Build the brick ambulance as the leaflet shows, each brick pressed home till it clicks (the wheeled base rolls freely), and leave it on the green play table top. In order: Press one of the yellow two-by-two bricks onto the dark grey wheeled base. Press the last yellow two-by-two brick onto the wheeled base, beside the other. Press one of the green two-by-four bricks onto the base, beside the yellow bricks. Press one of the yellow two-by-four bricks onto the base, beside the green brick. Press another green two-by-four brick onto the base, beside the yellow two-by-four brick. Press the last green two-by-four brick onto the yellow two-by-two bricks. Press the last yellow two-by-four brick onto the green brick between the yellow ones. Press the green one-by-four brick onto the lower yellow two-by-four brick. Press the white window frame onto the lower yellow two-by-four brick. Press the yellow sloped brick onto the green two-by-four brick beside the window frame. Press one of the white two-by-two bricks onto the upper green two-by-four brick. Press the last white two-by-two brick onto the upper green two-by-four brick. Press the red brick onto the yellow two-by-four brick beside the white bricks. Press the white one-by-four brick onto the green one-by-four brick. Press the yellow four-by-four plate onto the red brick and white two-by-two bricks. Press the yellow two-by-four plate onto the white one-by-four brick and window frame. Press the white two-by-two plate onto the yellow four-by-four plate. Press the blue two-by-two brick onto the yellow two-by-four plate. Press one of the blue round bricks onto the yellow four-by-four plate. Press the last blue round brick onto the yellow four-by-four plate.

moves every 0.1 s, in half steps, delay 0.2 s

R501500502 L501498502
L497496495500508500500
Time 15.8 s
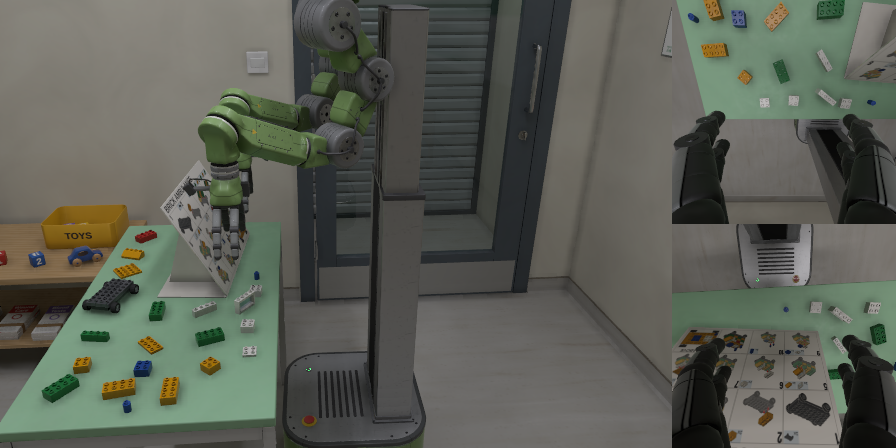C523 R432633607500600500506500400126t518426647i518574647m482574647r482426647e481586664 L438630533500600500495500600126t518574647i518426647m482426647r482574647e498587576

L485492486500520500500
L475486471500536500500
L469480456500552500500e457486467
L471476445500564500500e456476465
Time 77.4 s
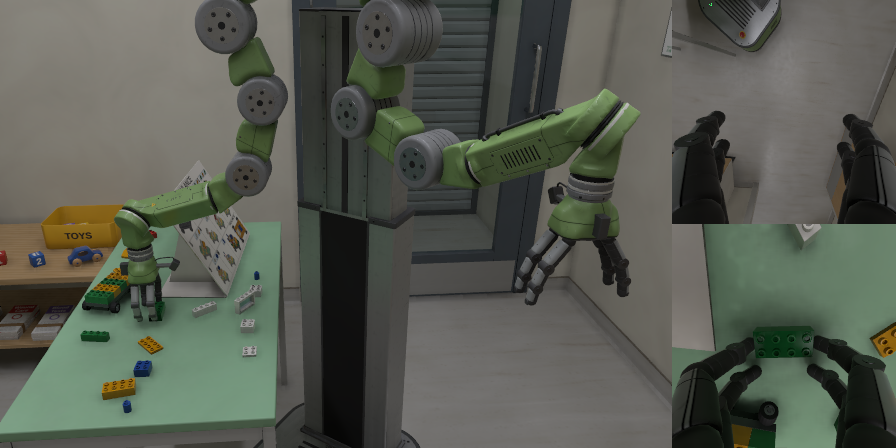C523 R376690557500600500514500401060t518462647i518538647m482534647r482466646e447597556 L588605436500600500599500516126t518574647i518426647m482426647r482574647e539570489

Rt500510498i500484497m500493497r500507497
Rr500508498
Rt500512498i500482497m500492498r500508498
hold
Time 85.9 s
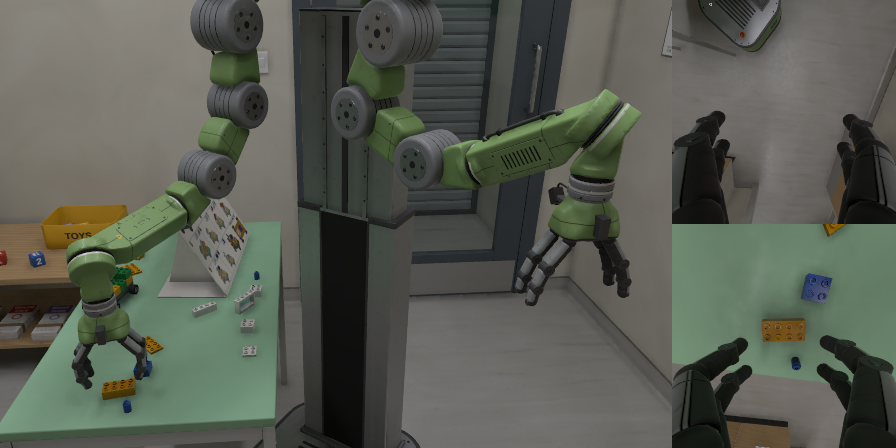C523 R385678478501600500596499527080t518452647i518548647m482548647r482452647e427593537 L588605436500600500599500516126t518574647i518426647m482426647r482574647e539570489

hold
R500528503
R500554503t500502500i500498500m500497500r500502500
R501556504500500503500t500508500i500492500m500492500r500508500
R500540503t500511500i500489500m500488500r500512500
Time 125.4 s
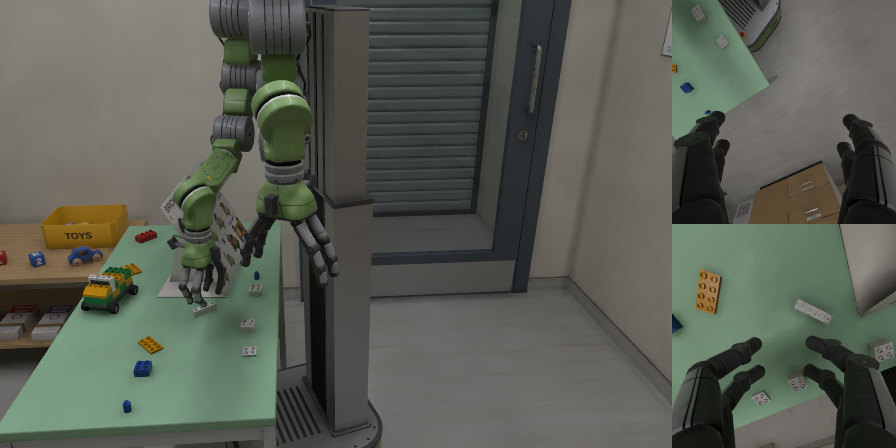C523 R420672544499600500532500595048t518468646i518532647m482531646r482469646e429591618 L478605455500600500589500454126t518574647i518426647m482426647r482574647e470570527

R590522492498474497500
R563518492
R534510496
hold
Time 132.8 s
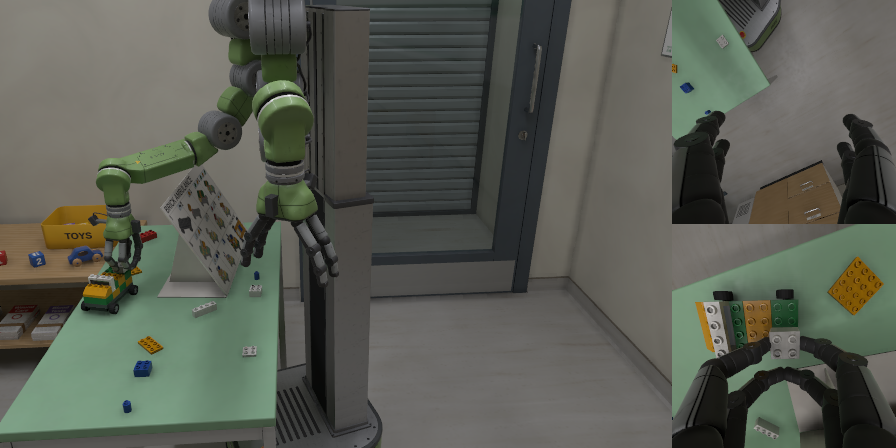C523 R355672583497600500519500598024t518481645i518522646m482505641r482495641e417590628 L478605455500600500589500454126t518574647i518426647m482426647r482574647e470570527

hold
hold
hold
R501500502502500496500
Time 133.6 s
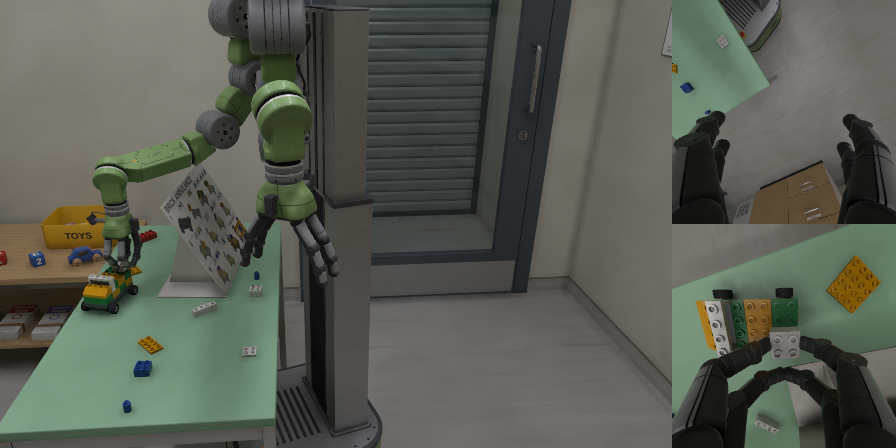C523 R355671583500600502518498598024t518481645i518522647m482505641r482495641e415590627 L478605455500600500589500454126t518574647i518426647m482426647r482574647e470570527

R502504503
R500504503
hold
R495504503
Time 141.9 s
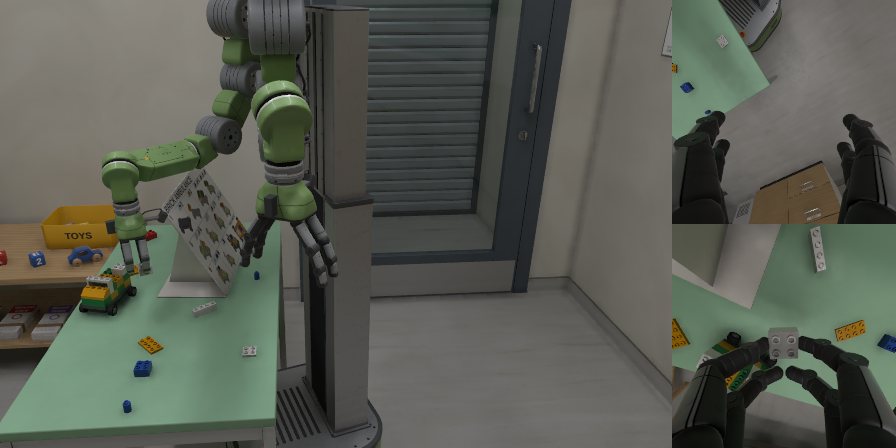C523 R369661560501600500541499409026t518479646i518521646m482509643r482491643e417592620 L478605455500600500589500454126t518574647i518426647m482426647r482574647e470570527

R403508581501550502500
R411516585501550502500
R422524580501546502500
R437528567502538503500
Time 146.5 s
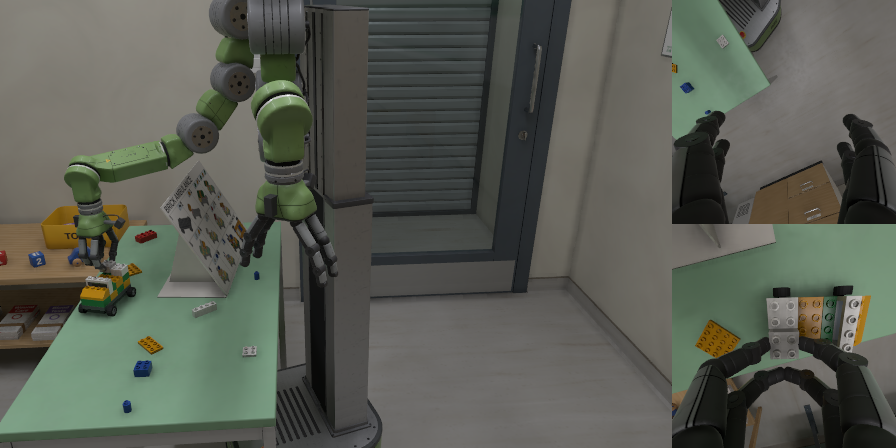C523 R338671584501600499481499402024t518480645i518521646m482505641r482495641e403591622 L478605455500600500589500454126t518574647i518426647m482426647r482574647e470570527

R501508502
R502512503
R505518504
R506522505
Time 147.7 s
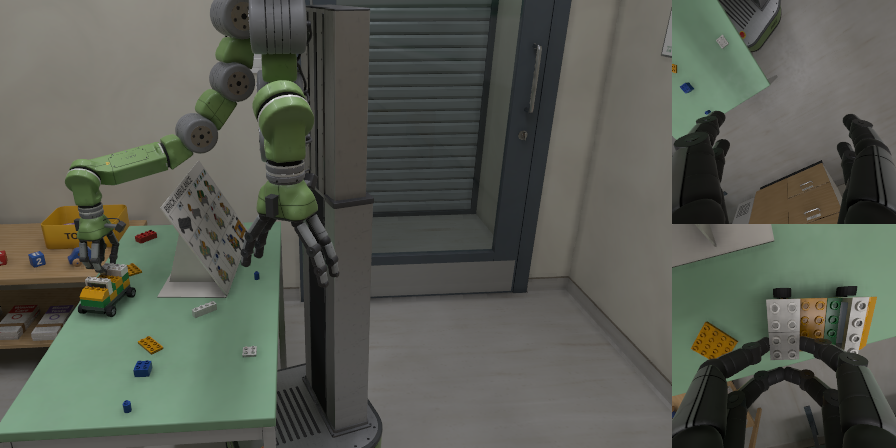C523 R338673583501600499481499402024t518481645i518521645m482505641r482495641e402591622 L478605455500600500589500454126t518574647i518426647m482426647r482574647e470570527

hold
hold
R503510505500500500500t500521491i500469486m500482490r500518490
R501502502t500505498i500492498m500495498r500505498
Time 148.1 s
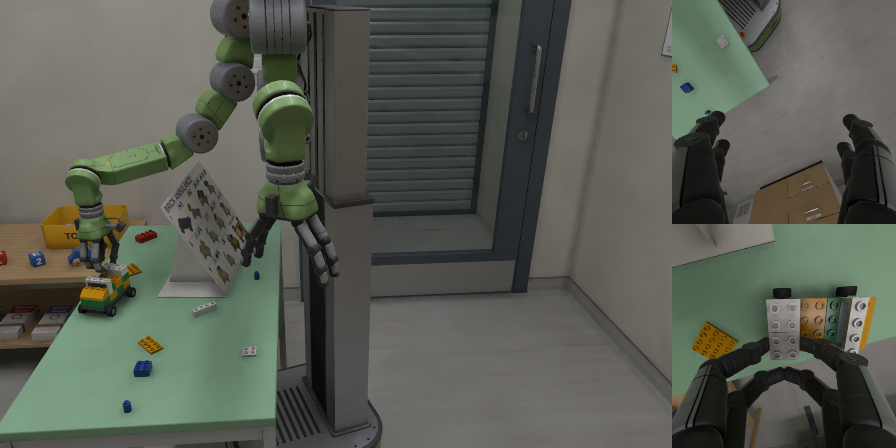C523 R339673583501600499481499402024t518481645i518521645m482505641r482495641e402591622 L478605455500600500589500454126t518574647i518426647m482426647r482574647e470570527

R500502500t500499500i500500501m500501500r500499500
R501502502t500499500i500501500m500501500
R502500503t500499500i500501500m500501500r500499500
Rt500498500i500502500m500502500r500498500
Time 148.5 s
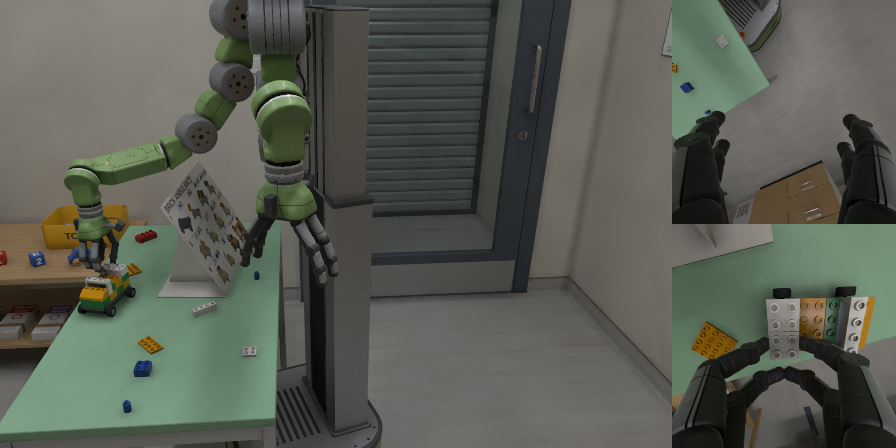C523 R338673583502600498481499402028t518479645i518523646m482506642r482493642e402591622 L478605455500600500589500454126t518574647i518426647m482426647r482574647e470570527

R501498502t500493500i500506500m500511502r500489502
R500494503t500491500i500508500m500517503r500484503
R500478503t500494501m500517504r500484504
R499464508t500499501i500502500m500512503r500488503
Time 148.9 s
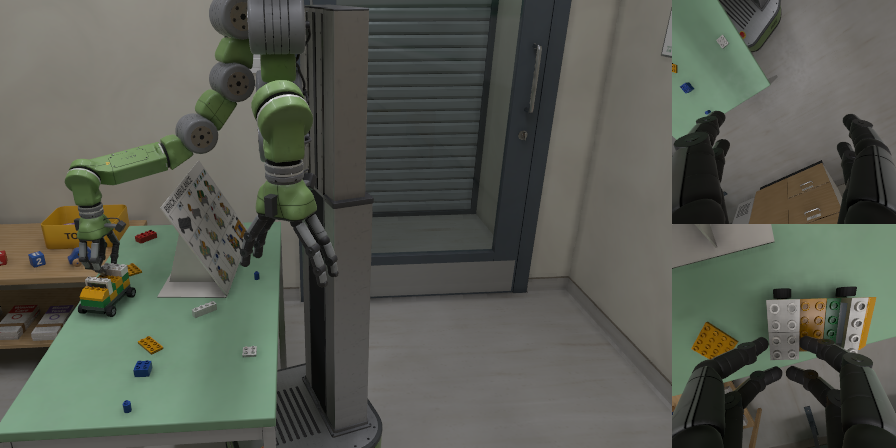C523 R339673583502600499481499402037t518474646i518527646m482512643r482487643e402591622 L478605455500600500589500454126t518574647i518426647m482426647r482574647e470570527

R488462531501502504500t500495501i500505500m500512502r500488502e510492515
R474468560501504509500t500490500i500510500m500515501r500485501
R464480587504508512500t500484500i500515500m500518500r500482500
R457492605503510515500t500487500i500514500m500516500r500484500
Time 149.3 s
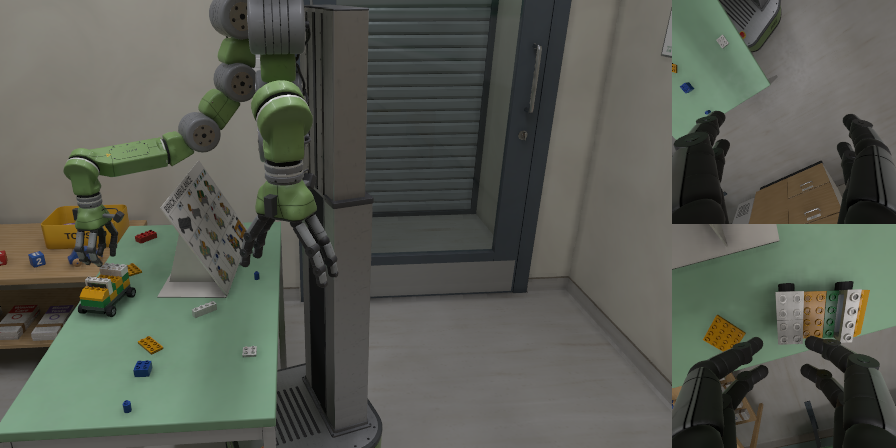C523 R336666587499600499481499402049t518468647i518533646m482529646r482471646e404591624 L478605455500600500589500454126t518574647i518426647m482426647r482574647e470570527

R452500612504510517500t500492500i500509500
R452506615507508517500i500504500
R452508615507508517500
R452508612507510517500
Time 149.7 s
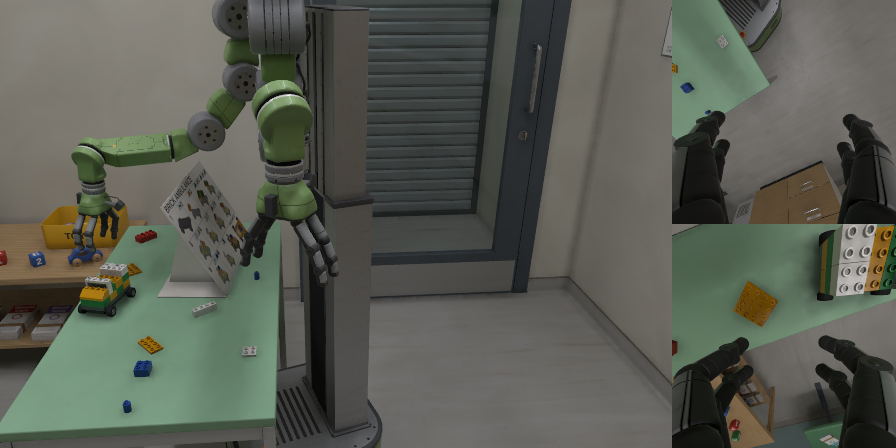C523 R327664609489599501474498403078t518453647i518547646m482547647r482453646e407592630 L478605455500600500589500454126t518574647i518426647m482426647r482574647e470570527

R452508612507510517500
R452508612507510517500
R454508614507510517500
R454508614507510517500
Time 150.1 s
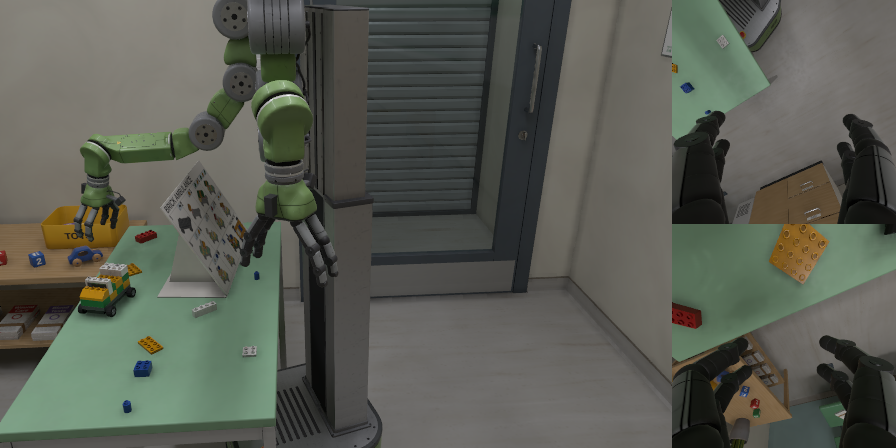C523 R316666633478597507468499405079t518453647i518548646m482548647r482453646e406593636 L478605455500600500589500454126t518574647i518426647m482426647r482574647e470570527

R452508612508510519500
R452508612508510519500
R456510607508508514500
R459514601506506513500
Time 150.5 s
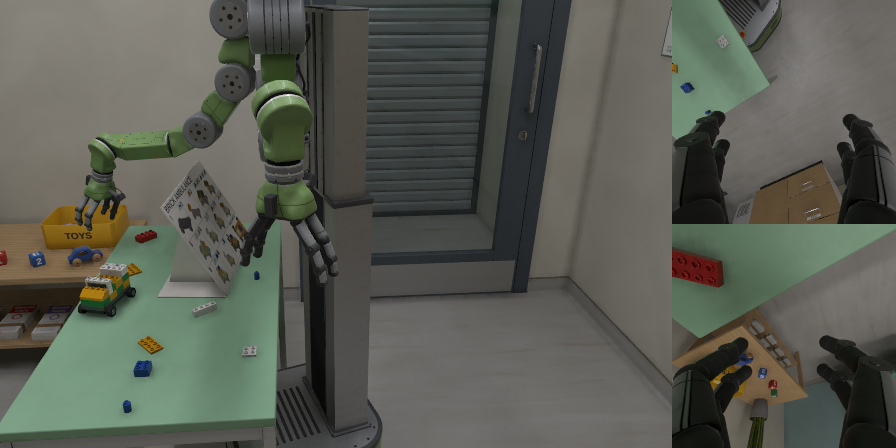C523 R306668657467594513462500408079t518453647i518548646m482548647r482453646e402593641 L478605455500600500589500454126t518574647i518426647m482426647r482574647e470570527

R468514579
R478512555502502503500
R488506528
hold
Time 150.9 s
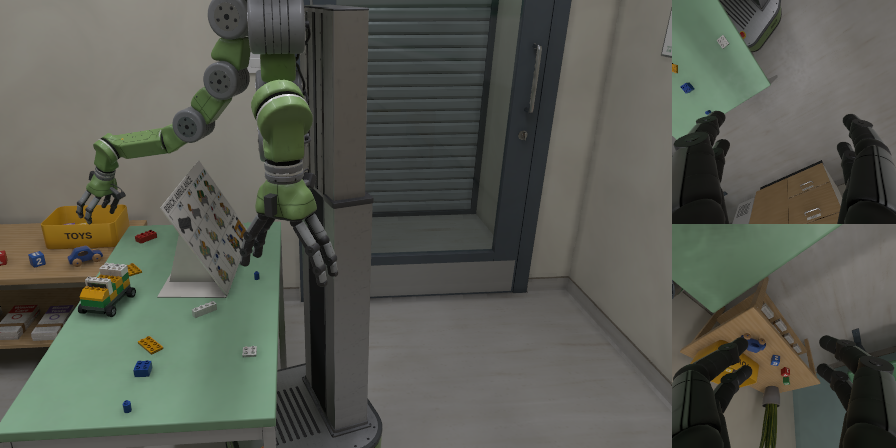C523 R298671676462591517458500409079t518453647i518548646m482548647r482453646e395590647 L478605455500600500589500454126t518574647i518426647m482426647r482574647e470570527

hold
hold
hold
hold
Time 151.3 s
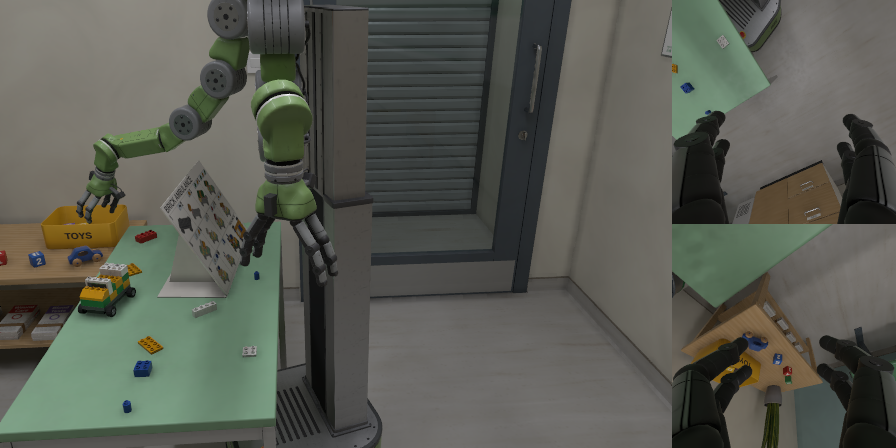C523 R297672678462591518458500409079t518453647i518548646m482548647r482453646e392589649 L478605455500600500589500454126t518574647i518426647m482426647r482574647e470570527

R502500499
hold
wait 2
B500503497
B499513490
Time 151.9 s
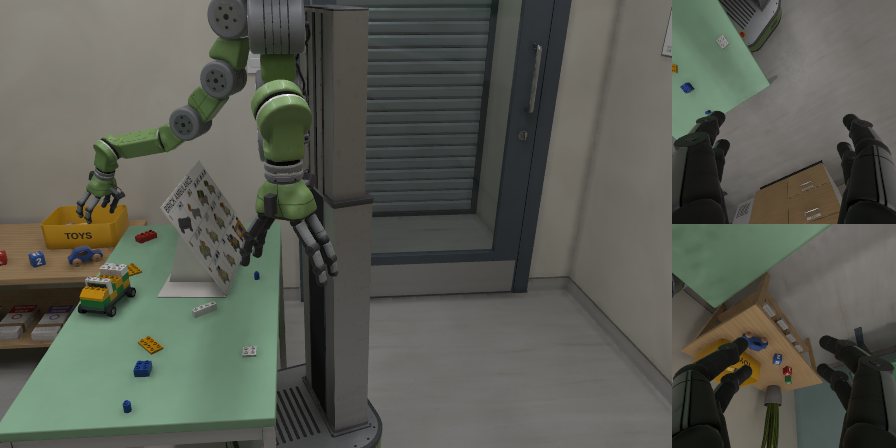C523 R297672678462591518458500409079t518453647i518548646m482548647r482453646e392589649 L478605455500600500589500454126t518574647i518426647m482426647r482574647e470570527

B498526480
B497539470
B496548463
B496554459
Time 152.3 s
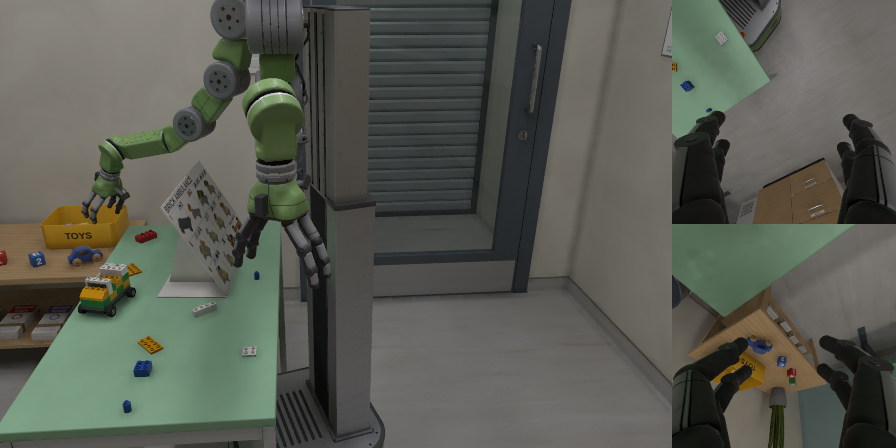C523 R303673679463591519454500411079t518453647i518548646m482548647r482453646e396589646 L474604450501600499587499450126t518574647i518426647m482426647r482574647e470570522

B497555458
B497552459
B497545464
B497534473
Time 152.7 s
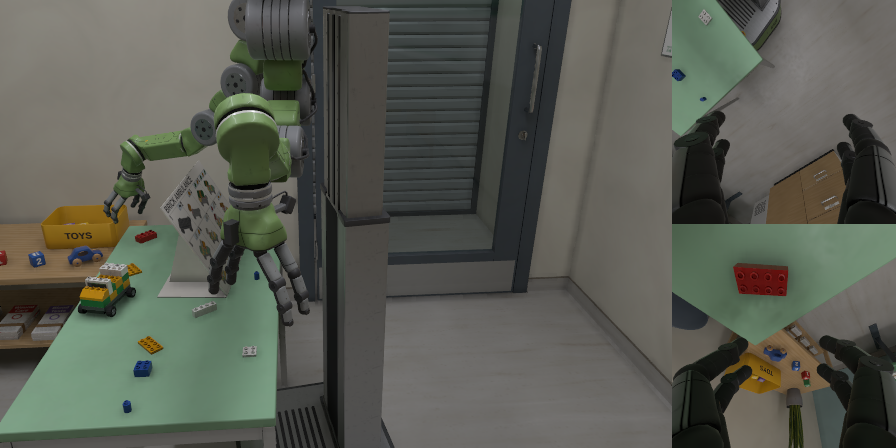C523 R324671676465590524444500417079t518453647i518548646m482548647r482453646e411589634 L467605427500600500580500440126t518574647i518426647m482426647r482574647e470570502

B499521483
hold
hold
hold
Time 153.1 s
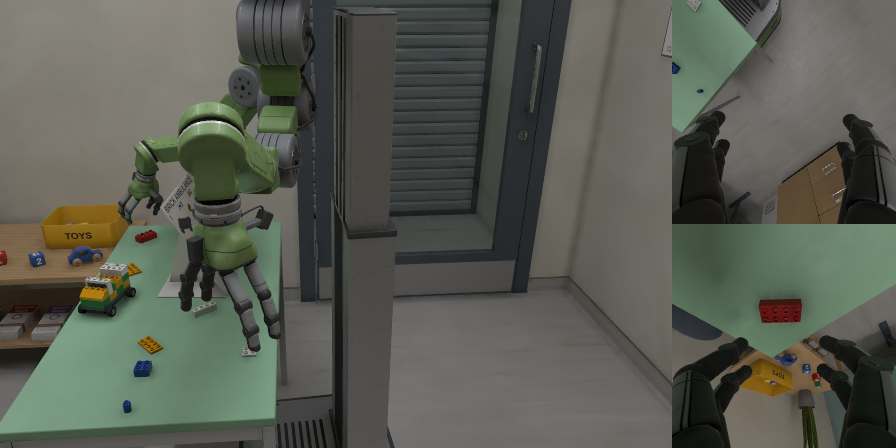C523 R335671674467590527438501421079t518453647i518548646m482548647r482453646e420589626 L459606416500600500576500435126t518574647i518426647m482426647r482574647e468570490

hold
hold
hold
hold
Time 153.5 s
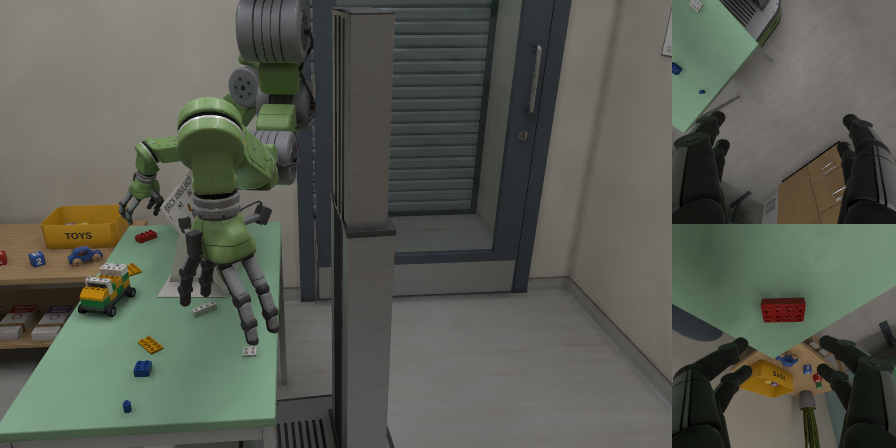C523 R334672676467591526438500421079t518453647i518548646m482548647r482453646e420589626 L459605419500600499576499435126t518574647i518426647m482426647r482574647e468570489

hold
hold
hold
R501518504
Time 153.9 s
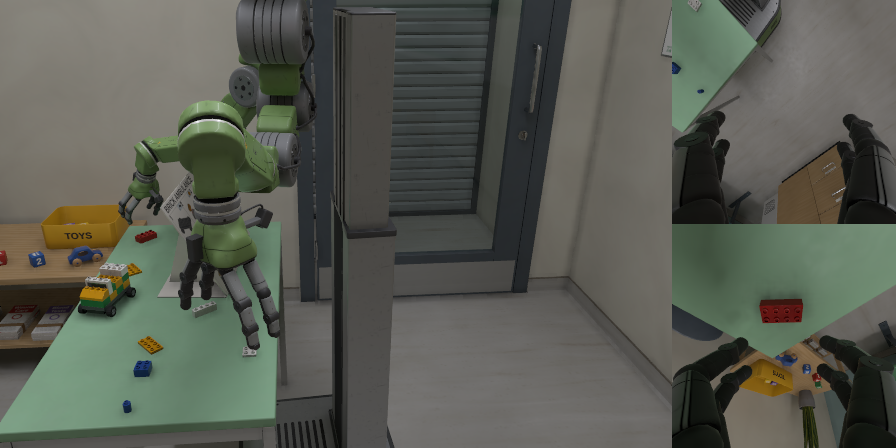C523 R334671675467591526439500421079t518453647i518548646m482548647r482453646e420589625 L460605417500600500576500435126t518574647i518426647m482426647r482574647e468570489

R501540504
R501552504
R498552504t500504500i500497500m500497500r500503500
R500546503t500509500i500491500m500492500r500509500
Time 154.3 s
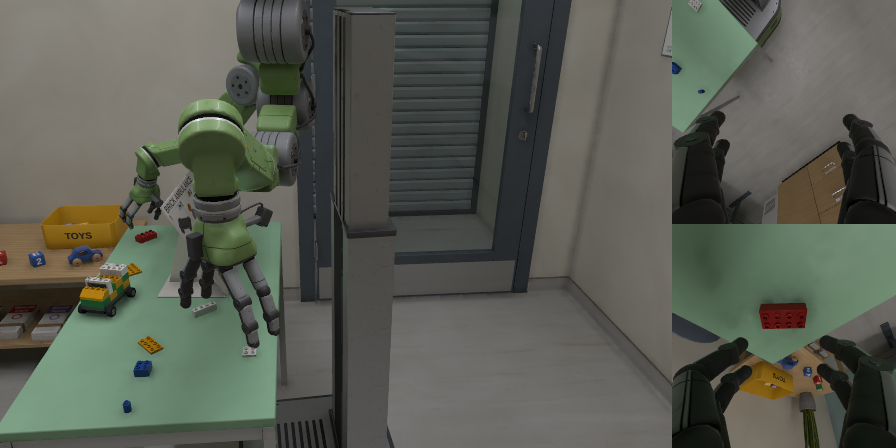C523 R334677676467591526439500421079t518453647i518548646m482548647r482453646e418588627 L459605418500600500576500435126t518574647i518426647m482426647r482574647e468570489

R503538500t500512500i500488500m500488500r500512500
R503524500t500511500i500488500m500488500r500512500
R503512500t500512500i500488500m500488500r500512500
R504506499t500499500i500501500m500488500r500512500
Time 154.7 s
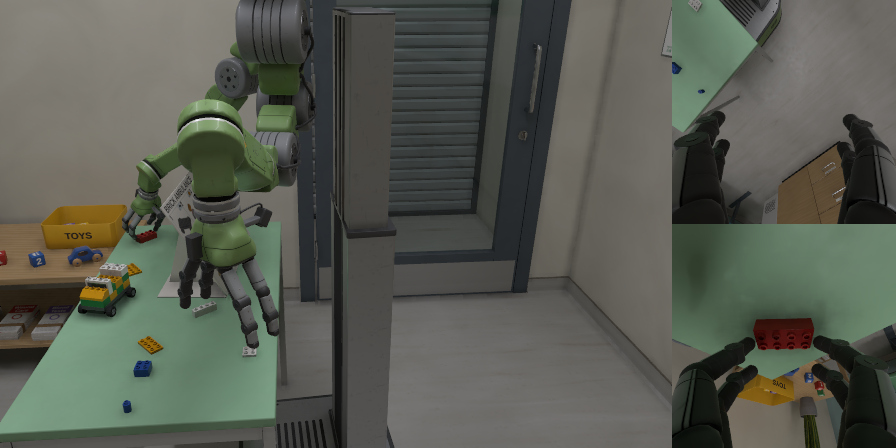C523 R334687676467591526439500421061t518462647i518539646m482539647r482461646e410584631 L459605418500600500576500435126t518574647i518426647m482426647r482574647e468570489

Rt500502499i500495499m500498499r500502499
R503506498t500506499i500489499m500496499r500504499
Rt500511498i500484498m500493498r500507498
Rm500492498
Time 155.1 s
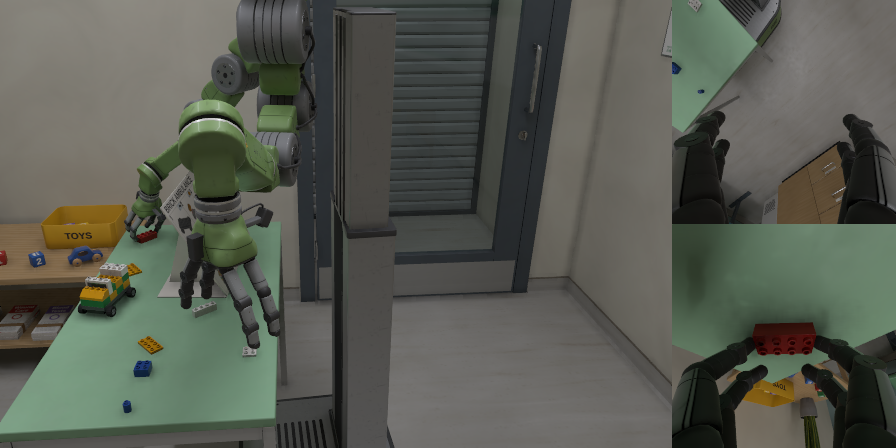C523 R334688676467591526439500421060t518463647i518539646m482529646r482471646e407581633 L460605418500600500576500435126t518574647i518426647m482426647r482574647e468570489

Rt500513498i500483498m500492498r500508498
Rr500504499
hold
hold
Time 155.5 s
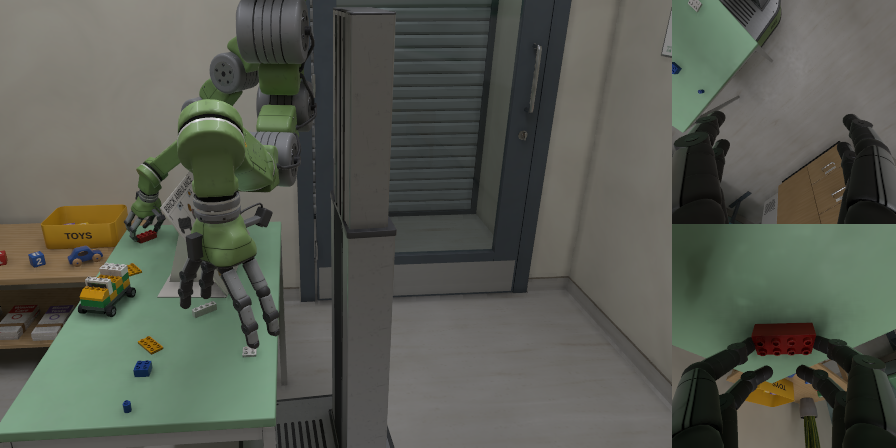C523 R334688676467591526439500421058t518463647i518538646m482521644r482479644e406580633 L459605418500600500576500435126t518574647i518426647m482426647r482574647e468570489

hold
R503498500
R503492500
R502474499500504500500
R501452494501512502500
R505426477501532502500
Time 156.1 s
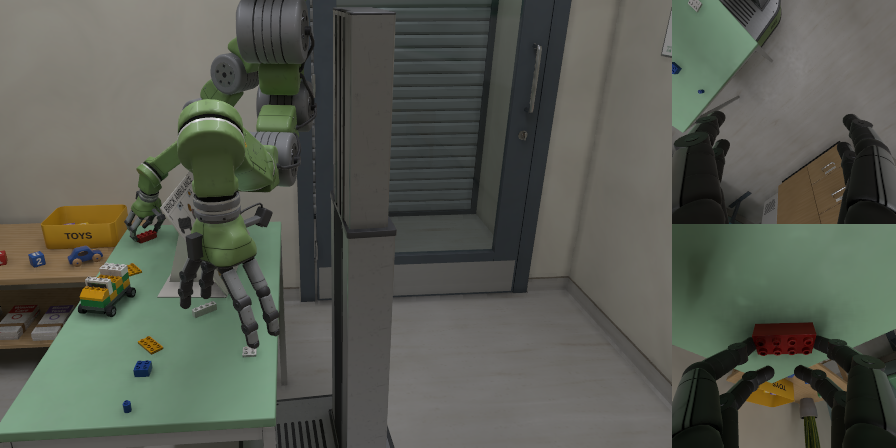C523 R334688676467591526439500421058t518464647i518538647m482519644r482480644e407582632 L459605418500600500576500435126t518574647i518426647m482426647r482574647e468570489

R508406460500554500500
R509398444500566500500
R507402434500568500500
R508408425502570499500
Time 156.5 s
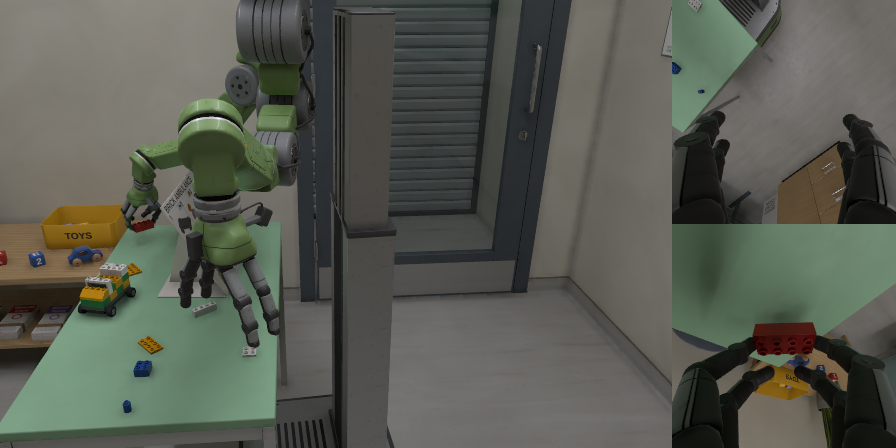C523 R335674672473591532423500436058t518464647i518538647m482519644r482481644e418589623 L460605418500600500576499435126t518574647i518426647m482426647r482574647e468570489

R508412421502570499500
R508416418500570500500
R508418418499570498500
R506420419499566498500
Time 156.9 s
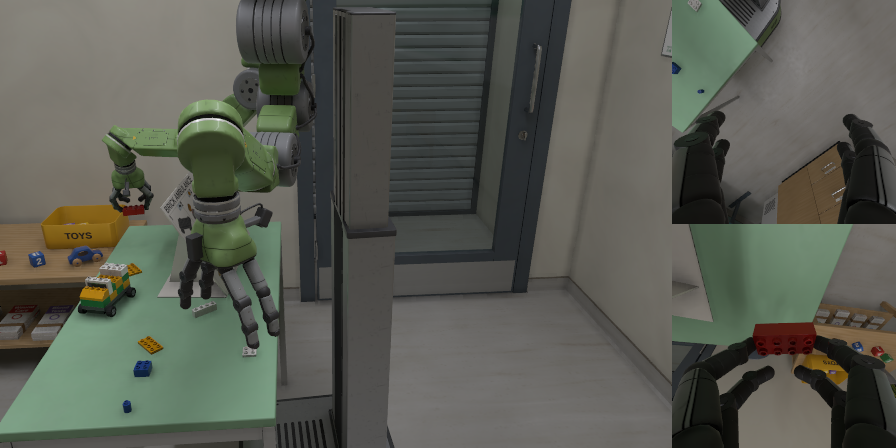C523 R337655657491590542402499480058t518464647i518538647m482519644r482481644e418588615 L459605417500600500576500435126t518574647i518426647m482426647r482574647e468570489

R507428424500562497500
R506446437500550497500
R505464455499536498500
R503480476499520498500
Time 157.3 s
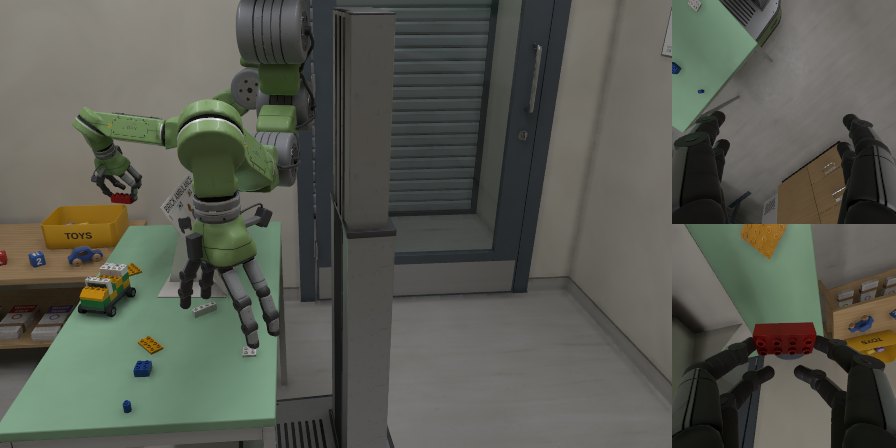C523 R339639640510590541404499526058t518464647i518538647m482519644r482481644e410582610 L459605418500600500576500435126t518574647i518426647m482426647r482574647e468570489

hold
hold
hold
hold
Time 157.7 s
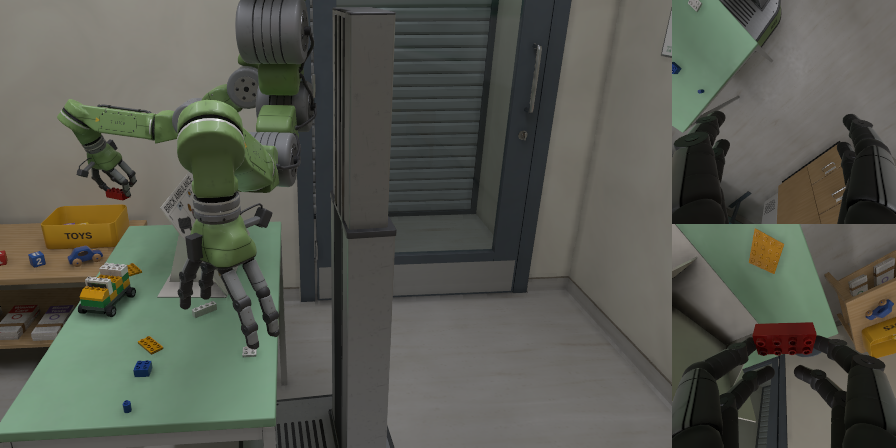C523 R339634634518590539409500542058t518464647i518538647m482519644r482481644e406578608 L459605417500600500576500435126t518574647i518426647m482426647r482574647e468570489

hold
R502498503
hold
hold
hold
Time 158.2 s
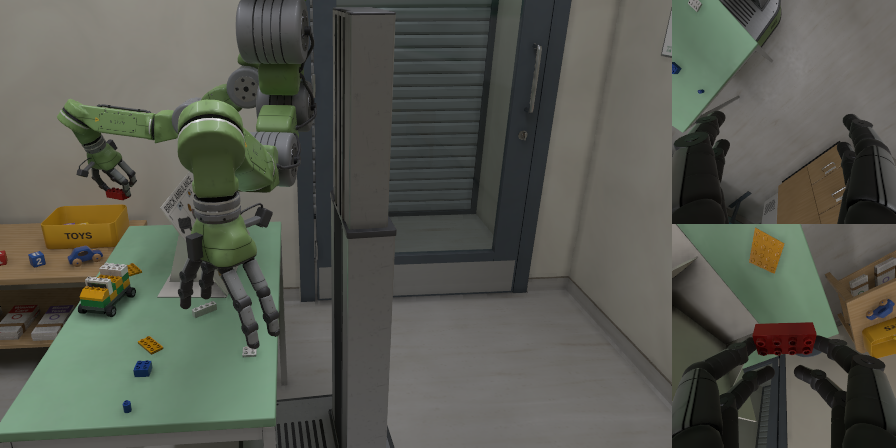C523 R339634634518590539409500542058t518464647i518538647m482519644r482481644e405578608 L459605417500600500576500435126t518574647i518426647m482426647r482574647e468570489

B498503505
B493510519
B486518537
B480526552
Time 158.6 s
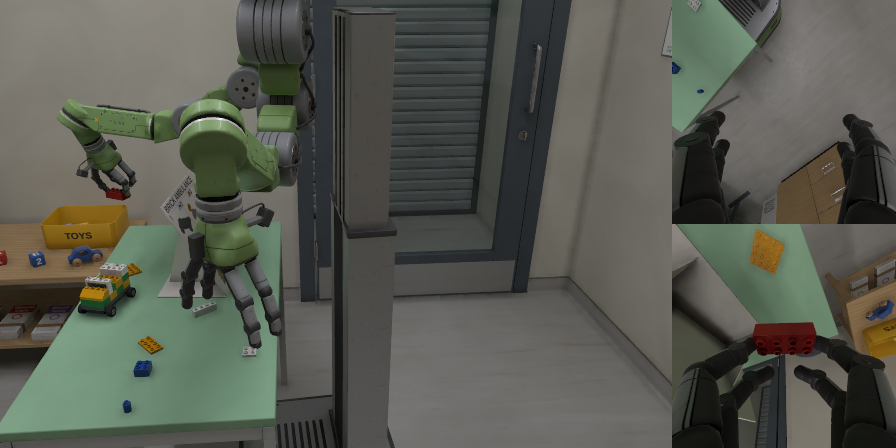C523 R339634632518591539409500541058t518464647i518538647m482519644r482481644e406578608 L461605417501600500577499436126t518574647i518426647m482426647r482574647e469570489

B477530559
B477530558
B481524548
B488515531
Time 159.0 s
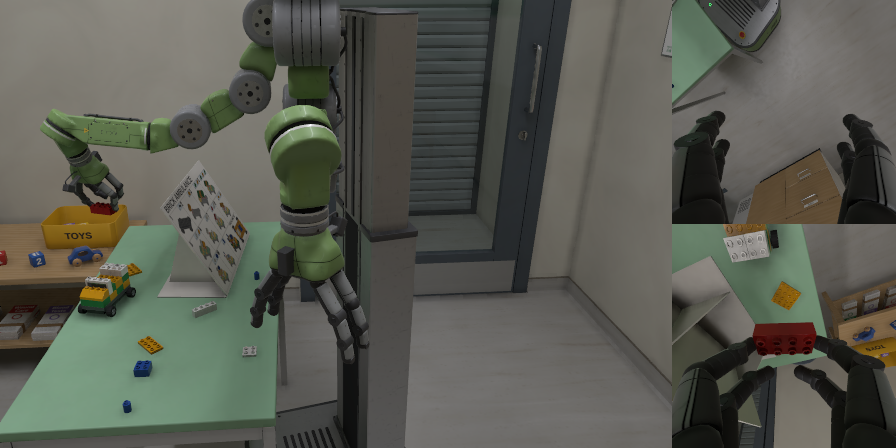C523 R341634600512590541404500527058t518464647i518538647m482519644r482481644e409578589 L494605406500600500585500448126t518574647i518426647m482426647r482574647e488570479

hold
hold
hold
hold
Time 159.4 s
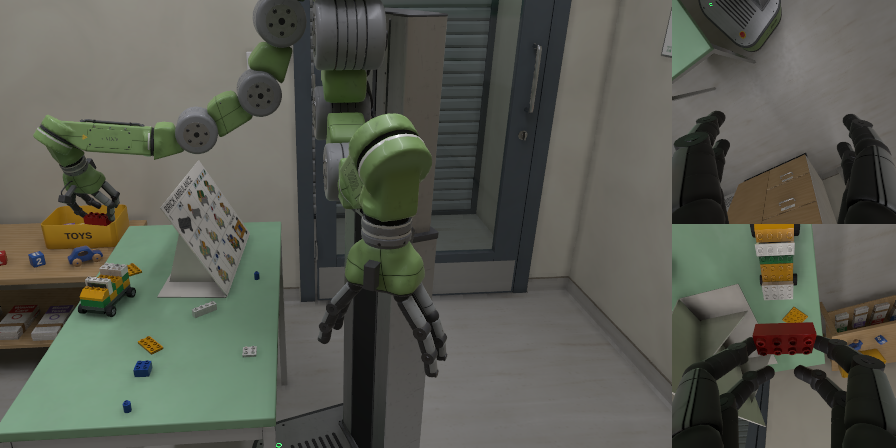C523 R344633584508590542402500520058t518464647i518538647m482519644r482481644e413578575 L512605402500600500589500455126t518574647i518426647m482426647r482574647e502569475

hold
hold
hold
hold
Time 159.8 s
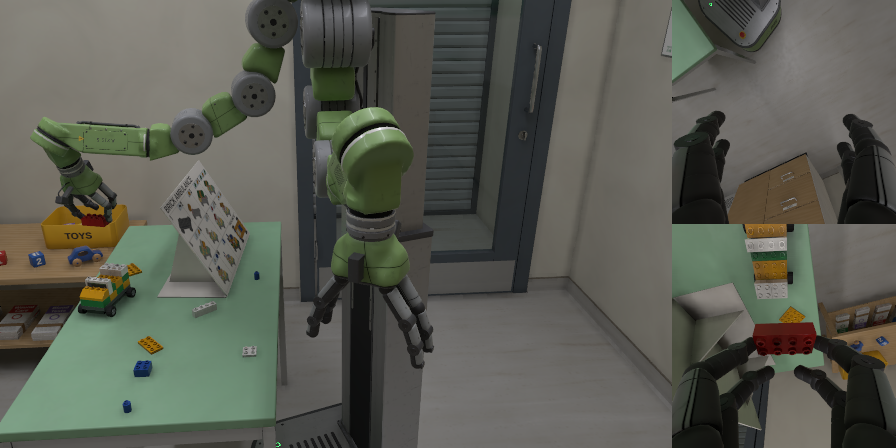C523 R342634586509590542402500520058t518464647i518538647m482519644r482481644e413578576 L509605403501600500589499454126t518574647i518426647m482426647r482574647e502570474

hold
hold
hold
R503504500 L503504500
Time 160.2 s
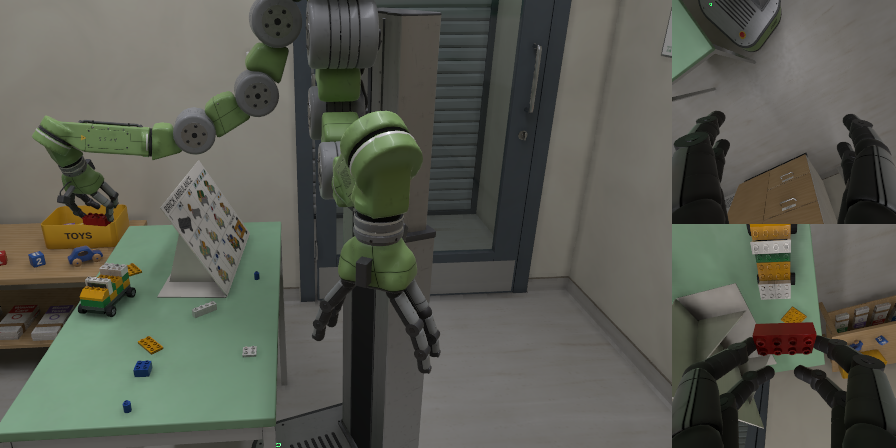C523 R343634585508590542402500520058t518464647i518538647m482519644r482481644e413578575 L510605402500600500589500454126t518574647i518426647m482426647r482574647e502570474

R504514499e500518500 L504518499e500518500
R504530499e500534500 L504534499e500534500
R503546500e499544498 L503546500e500546500
R501552502e497546500 L501552502e500550500
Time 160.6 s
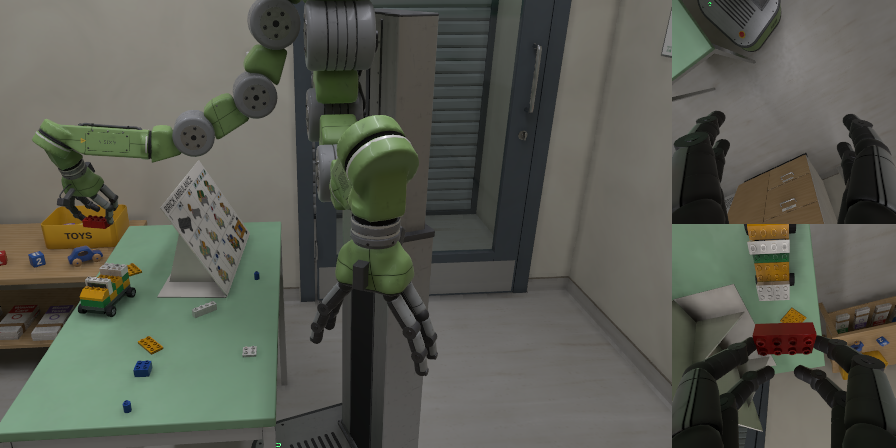C523 R343636585509590542402500520058t518464647i518538647m482519644r482481644e413579575 L510608403500600500589500454126t518574647i518426647m482426647r482574647e502571474

R500554503e499548498 L500552503e500552500
R500548503e500546500 L501548504e500550500
R501544502e500544500 L502544503e500546500
R503540500e500544500 L504542502e500542500
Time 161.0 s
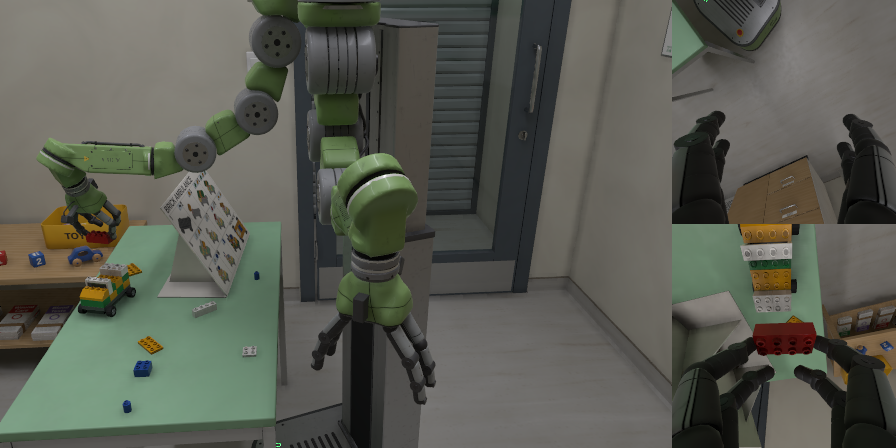C523 R343648585509590542402500520058t518464647i518538647m482519644r482481644e413589575 L510619403500600500589500454126t518574647i518426647m482426647r482574647e502582474

R503540500e500544500 L503540500e499542498
R501538502e499542498 L501538502e499540498
R501530502e499538498 L501530502e499534498
R501514502e499522498 L501516502e499518498
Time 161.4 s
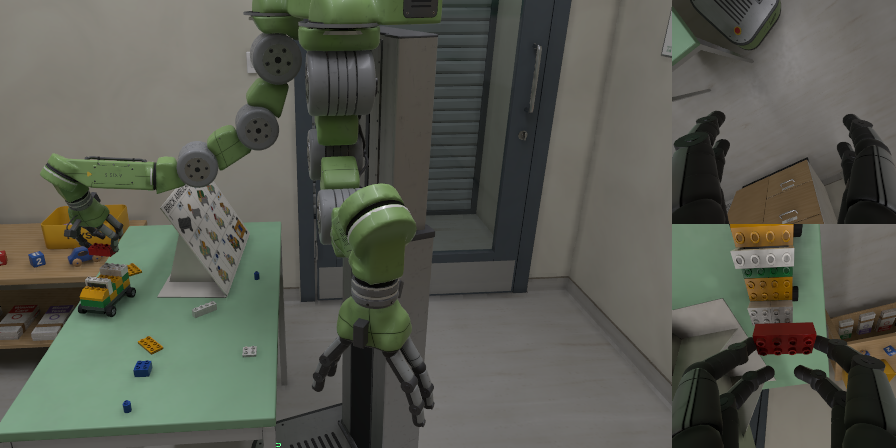C523 R343657585508590542402500520058t518464647i518538647m482519644r482481644e413599575 L510628403500600500589500455126t518574647i518426647m482426647r482574647e502591474

hold
hold
hold
hold
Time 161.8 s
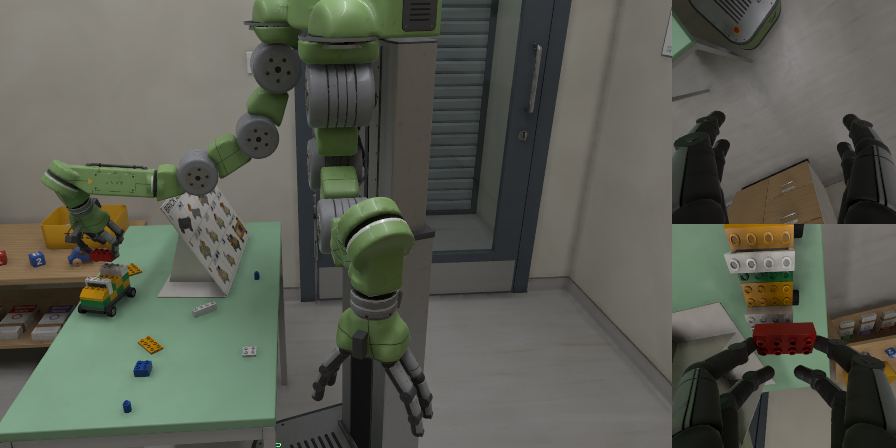C523 R343659585508590542402500520058t518464647i518538647m482519644r482481644e413604575 L510631403500600500589500454126t518574647i518426647m482426647r482574647e502595474

R508508484
R514514468
R518520463
R514520468
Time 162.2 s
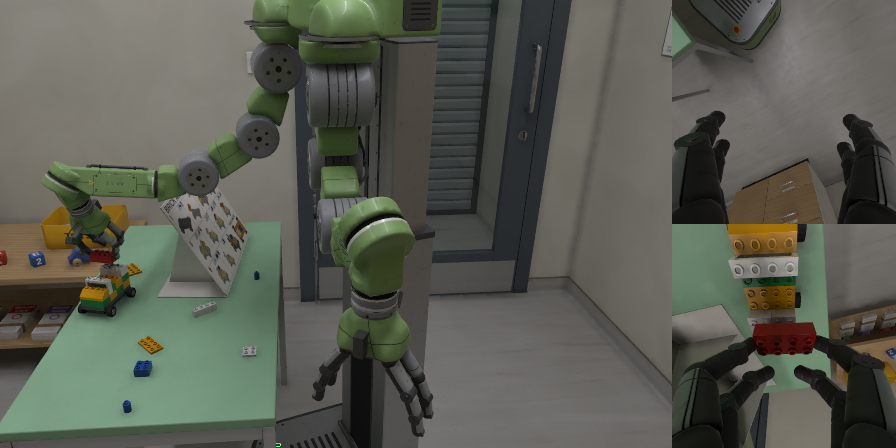C523 R344661583509590542402500520058t518464647i518538647m482519644r482481644e413604575 L510631403500600500589500454126t518574647i518426647m482426647r482574647e502595474

R510514480
hold
hold
hold
